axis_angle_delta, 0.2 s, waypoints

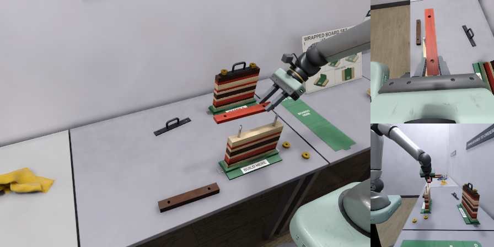R 429 125 262, 3 71 -70, 100 -4 1, 29. Camera -69 631 777, 68 -28 -68, -39 -92 -1

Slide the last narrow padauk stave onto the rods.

position: -2.2 -4.9 -1.3; rotation: -0.07 0.27 0.96 1.8; gripper: 0.1
